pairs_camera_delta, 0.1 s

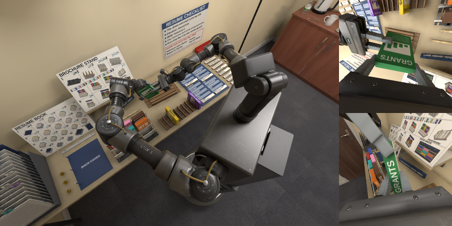R -118 -161 1069, -86 43 28, -30 -86 41, 24. L -175 -165 1017, 26 -12 96, -85 44 29, 95. Base. Camera 1184, -3 -49 -87

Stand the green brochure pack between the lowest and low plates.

R: position x=+1 y=+0 z=-1 rotation rx=+0.0 ry=-0.1 rz=+0.0 grip=+20 | L: position x=+0 y=+0 z=-1 rotation rx=+0.1 ry=-0.4 rz=+0.2 grip=-10 | base forward=+0 left=+0 turn_left=+0.0
